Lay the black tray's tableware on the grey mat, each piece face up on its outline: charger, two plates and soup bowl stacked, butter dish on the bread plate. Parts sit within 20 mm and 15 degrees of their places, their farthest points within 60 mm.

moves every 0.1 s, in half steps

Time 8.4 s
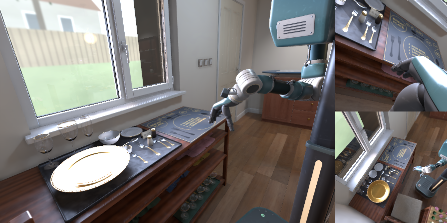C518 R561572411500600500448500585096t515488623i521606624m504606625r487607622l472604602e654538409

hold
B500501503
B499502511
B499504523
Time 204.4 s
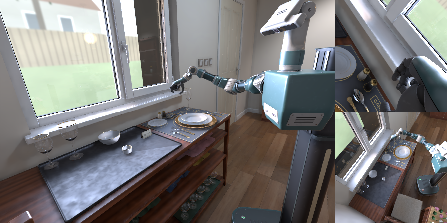C518 R520564569481598504404481519043t517512620i518589617m505550594r490540578l479537566e621552531

Rt497455489i502537492m501573517r496587528l490573531
Rt498474485i503522491m499553497r499573503l490579504
Ri503512494r501538490l492555481
Rt501496496m499511495r501513493l500523482
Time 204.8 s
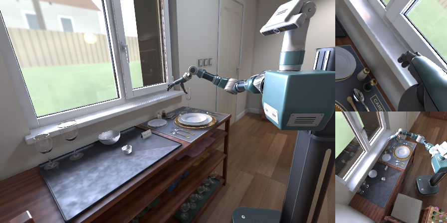C518 R520564569481598504404481520096t515465608i521628608m505626611r487626607l468617592e621552531

Rl501508491
B503500505
B508499516
R500498497 B515498530
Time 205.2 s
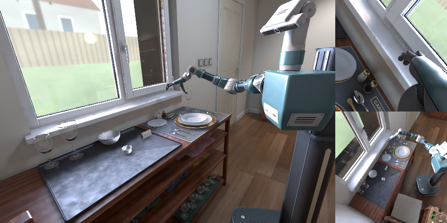C518 R517563567481598504404480518096t515464606i521630607m504630608r487631604l470623586e618552531

B522497544
B529496556
B534496566
B537496574
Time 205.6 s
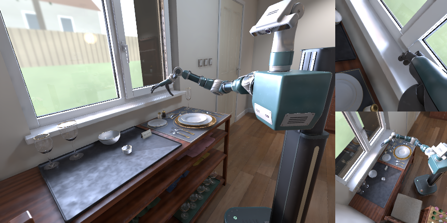C518 R485564551481598501402481504096t515464606i521630607m504630608r487631604l470623586e590552530

B539497579
B541497581
B542497581
B540496580
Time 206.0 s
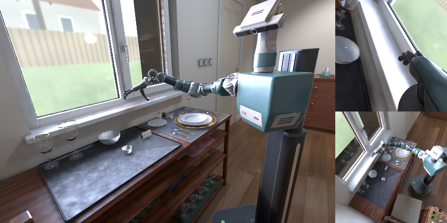C518 R440564516481598497403481482096t515464606i521630607m504630608r487631604l470623586e548552519

B538497576
B534497568
B530497558
B523497547
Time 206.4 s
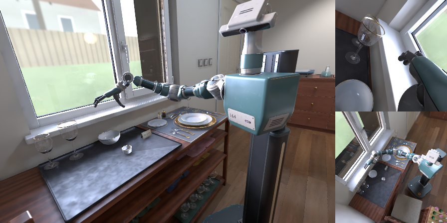C518 R408564479482598493409481464096t515464606i521630607m504630608r487631604l470623586e514552503

B517498535
B510499521
hold
hold
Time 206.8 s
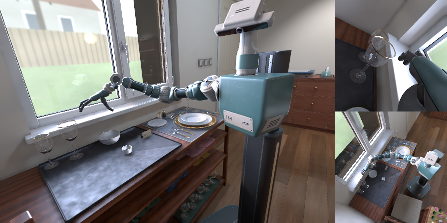C518 R399564463483598492412481457096t515464606i521630607m504630608r487631604l470623586e502552495

hold
hold
hold
hold
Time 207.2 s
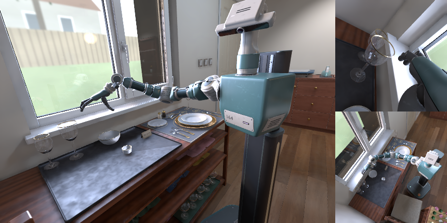C518 R399564465483598492411481458096t515464606i521630607m504630608r487631604l470623586e503552495

hold
hold
R495494489500504500500t500501501i500497502m500499501r500499501l501499502
R483490476499510502500t500506506i500491507m500493506r500493506l502493507
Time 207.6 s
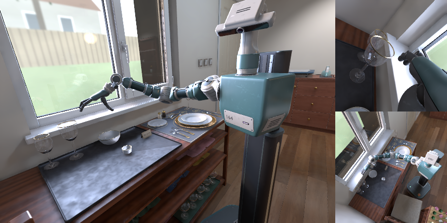C518 R398563463482598492411481459096t516464607i521629608m504630609r487630605l470622587e502552495

R464486454499516504500t500512510i500486511m500488510r500488510l502489511
R447480437499524504500t500512509i500487510m500488510r500488510l501490509
R431474418498532506500t500510506m500488509r500488509l500496503
R423468408500536507500i500494504m500495504r500494504l500497502
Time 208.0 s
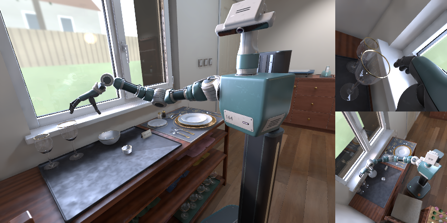C518 R386559450479598494405478476096t515477617i521615619m504615621r487616617l472611597e492554483

R428470412500534507500t500504502m500495503r500495503l500499501
R438472421500530507500t500503502i500498501m500498501r500498501
R456480444500522507500t500499500i500497501m500497501
R471486465501514506500t500499499i500496501m500498500
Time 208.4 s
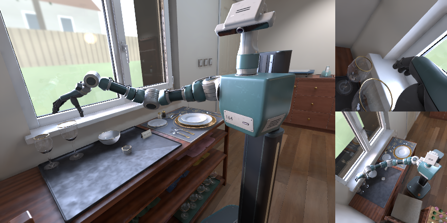C518 R375555437475597498404475493096t515481619i521611621m504612622r487613618l472610598e482550464

R488494486500508503500t500498499i500501500m500500499
Rt500502501i500502499m500501500
hold
R504498498
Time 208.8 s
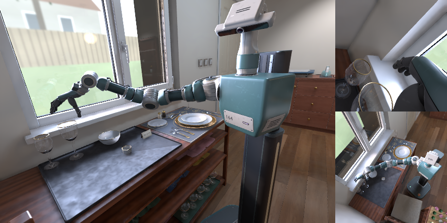C518 R373554436474597499404474496096t515481620i521612621m504613622r487613618l472610598e481549461

hold
R504498498
hold
R506498502
R506498502
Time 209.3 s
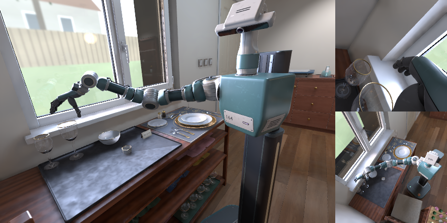C518 R373554436474596499404474496096t515482620i521612621m504613622r487613618l472610598e481549461

hold
hold
hold
R500516500
R498534499
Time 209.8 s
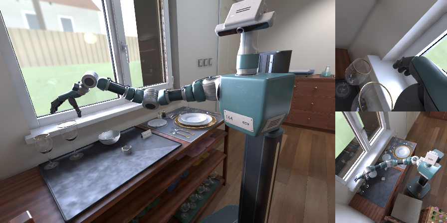C518 R373555436474596499404474496096t515482620i521612621m504613622r487613618l472610598e481550462

R496558499
R494564498
R496564499
R498552499
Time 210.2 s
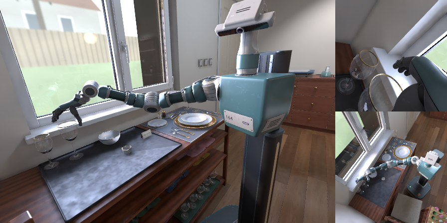C518 R371568436474597499404474496096t515482620i521612621m504613622r487613618l472610598e482555462

R498536499
R501522498
hold
hold
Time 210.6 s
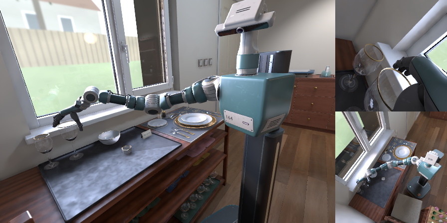C518 R371573436474597499404474496096t515482620i521612621m504613622r487613618l472610598e483558462

R503496500
hold
hold
Rt500506503i500495503m500494503r500494503l500492505
Rt500511505i500490505m500488503r500488503l500488507
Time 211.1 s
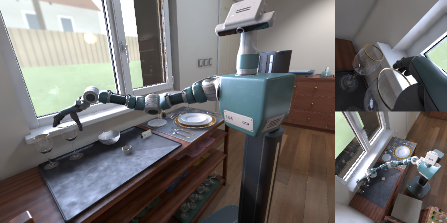C518 R370573436474596499404474496096t515484621i521610622m504610624r487610620l472606601e483557462

Rt500511504i500488504m500487502r500488503l500489507
Rt500510502i500488502m500489500r500490501
Rt500508500i500502499m500489500r500489500
Rt500504500m500494501r500496500l501497501
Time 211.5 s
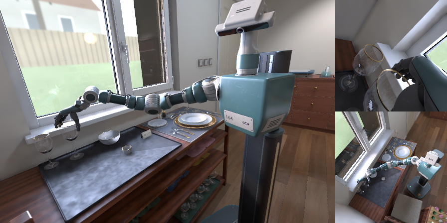C518 R370573436474596499404474496087t516497624i521603624m504595625r487595622l472598606e483557462

Rt499493499i500504500m500499501r500495500
Rt499506501i500489502m500499500r500497500l500495502
Rt500513502i500485503m500497500
Rt500520502i500486502m500496500
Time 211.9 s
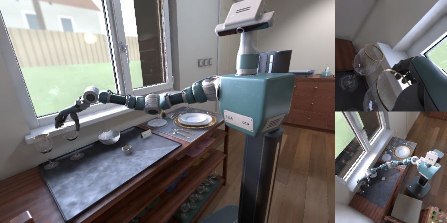C518 R370573436474596499404474496083t515498625i522598625m504594625r487592622l472592608e483558462

R503496500t501514501i499491501m500495500
R503490500m500495500
R503478500r500498500
R504458498t500513501m500495500
R509440501
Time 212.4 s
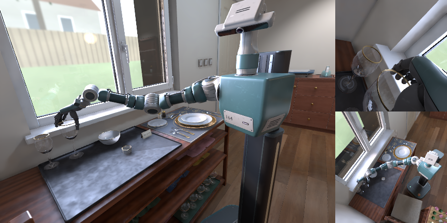C518 R370570436474597499404474496082t516499625i521597625m504594626r487591622l472592608e482556461

R514422505500502500500
R529414518500506500500e500468517
R548408532500512500500e508470537
R568410549500516500500
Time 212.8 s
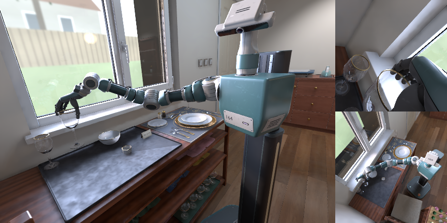C518 R375554439474596500404474500082t516499625i521597625m504593626r487591622l472592608e482550465

R580410557500520500500t498514501r501498500
R586410562500522500500
R587410560500522500500
R586412559500520500500
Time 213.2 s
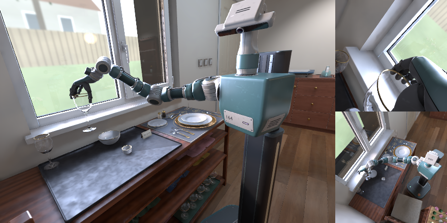C518 R391537451473596503405473514082t515499625i521597625m504594626r488591622l472592608e487547477

R583414559501520498500
R570426550501518498500
R553446536501514498500
R530470519
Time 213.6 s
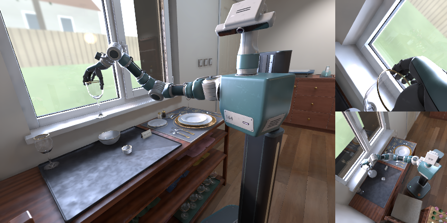C518 R405523461474596507407473525082t514499625i521597625m504594626r488591622l472592608e490542482

R514486508
R506494502
hold
hold
B500500497
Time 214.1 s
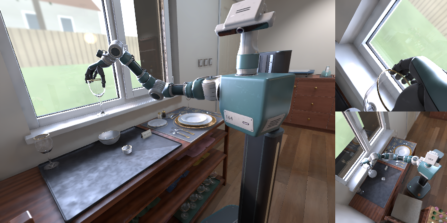C518 R406522463475597507407474526082t514499625i521597625m504594626r488591622l472592608e490541483

B500500488
B499500475
B499500460
B499500448
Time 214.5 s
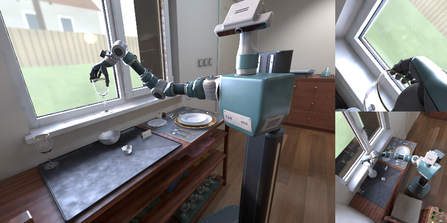C518 R410522473475597509409474531081t514499625i521596625m504594626r487591622l472592608e495541489

B500500437
Rt500513501i499495501m501495500r500497500 B499500429
B499500423
B499499419
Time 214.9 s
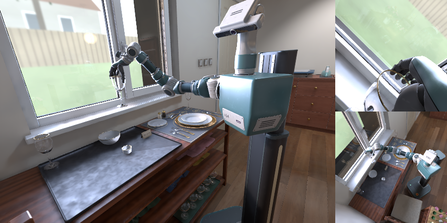C518 R427522507477597513416474548081t515499625i521597625m504594626r487591622l472592608e513541506

B499499417
B499500418
B499500422
B500500429
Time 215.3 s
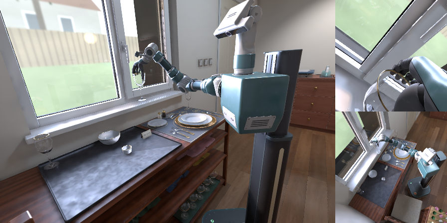C518 R455522543481597518429474566081t515499625i521597625m504593626r487591622l472592608e538541522

B500500437
R500498497500502500500 B499500447
B499500459
B500500472
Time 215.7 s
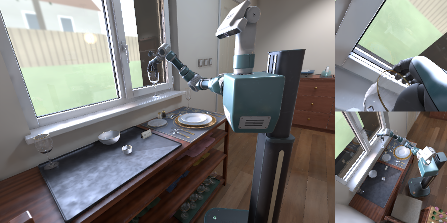C518 R477522562484597521441474576081t515499625i521597625m504593626r487591622l472592608e557541529

B500500486
hold
hold
hold
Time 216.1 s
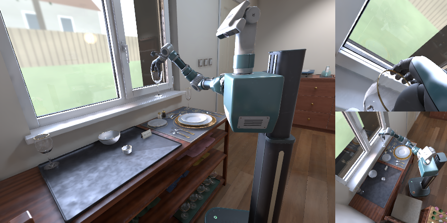C518 R481522565485597521443474578081t515499625i521597625m504593626r487591622l472592608e560541530

hold
R515502506500506500500
R529510518500512500500
R555522537500524500500
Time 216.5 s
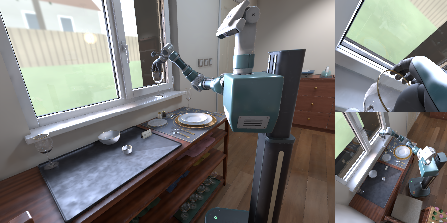C518 R483523567485597521446474580081t515499625i521597625m504593626r487591622l472592608e562542530

R576530552500534500500
R593542566500542500500
R599552571500546500500
R598564573500546500500
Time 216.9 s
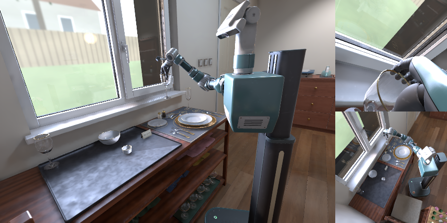C518 R500531580491597524469474592081t515499625i521597625m504593626r487591622l472592608e576543533

R595568570500544500500
R594572567501544498500
R594574567501544498500
R591576565500542500500
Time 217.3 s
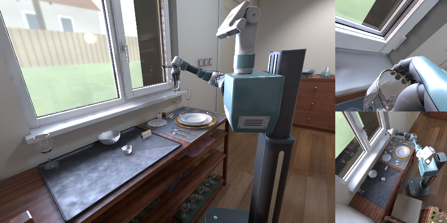C518 R519546594500597526498474597081t515499625i521597625m504593626r487591622l472592608e594537534

R583576559502538501500
R566576545502530501500
R547576531500520500500
R526568516500512500500
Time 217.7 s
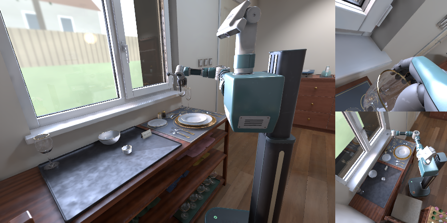C518 R533562605504597526519474595081t515499625i521597625m504593626r487591622l472592608e602528533

R509558504
R502542497
R501528496
R502514497
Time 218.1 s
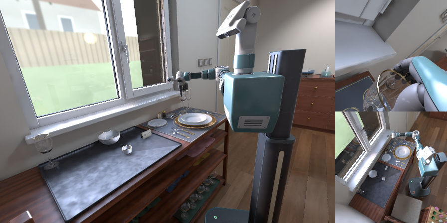C518 R534572606505596526521474594081t515499625i521597625m504593626r487591622l472592608e602528533

R501506496
hold
R502500497
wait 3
Rt500506501i500497501m500498500r501498500
Rt500499500i500499500m500499500r500499500
Ri500501500m500501500r500501500l500501500
Rt500499500i500501500m500502500r500502500
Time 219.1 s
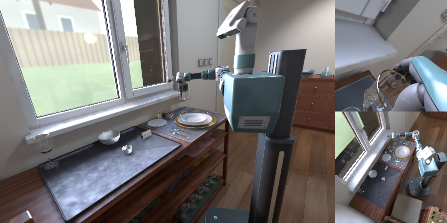C518 R534573606505596526521474594084t515497625i521598625m504595626r487592622l472593608e602528533

Rt500499500i500502500m500503500r500503500l500503499
Rt500497500i500502500m500503500r500503500l500503499
Rt500492499i499507499m500510500r500509500l500509496
Rt500489497i499512496m500513498r500516498l500514492
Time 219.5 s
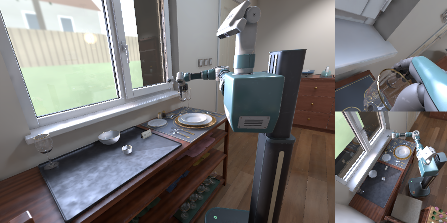C518 R534573606505596526521474594096t515491624i521605624m504602626r487599622l472599605e602528533

Rt500491497i499511496
Ri500506497r501508498
Ri500499500l500503498
Ri500496501
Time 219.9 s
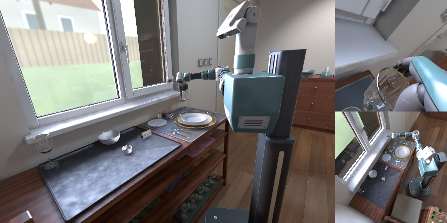C518 R534573606505596526521474594096t515485622i521612621m504610624r488610620l472607601e602528533

R501490496
R499474494
R499450492
R501428488
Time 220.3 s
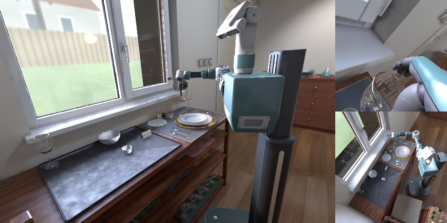C518 R533567605505596526521474594096t515484621i521609622m504610624r488610620l472607600e602528533

R502422487
R501428488
R499450492
R501476496
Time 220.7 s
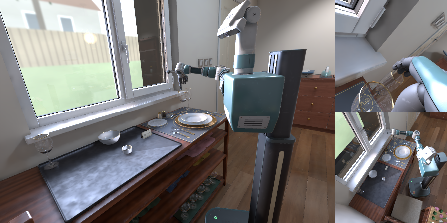C518 R533555603505596526521474594096t515484621i521609622m504610624r488610620l472607600e602529533

hold
hold
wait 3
R500498497
R497498498
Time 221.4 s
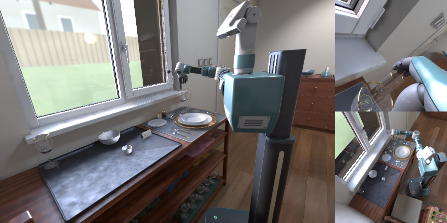C518 R533555603505596526521474594096t515484621i521609622m504610624r488610620l472607600e601529533

hold
hold
hold
R496500485500496500500t500503501i500499501m500497501r500499501l500496503
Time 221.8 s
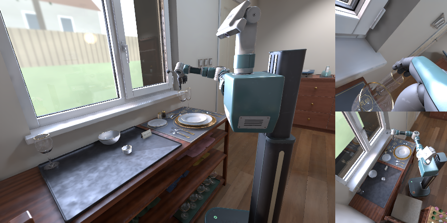C518 R533555603505596526521474594096t515484621i521609622m504610624r488610620l472607600e601530533

R488506469497492500500t500509503i500493503m500491501r500493502l500492505e504498501
R474512444497486500500t500512503i500489503m500488501r500489502l500490506
R459518424497480500500i500489502m500490501r500489501
R448524404497474500500i500492501m500489501r500489500l500492503
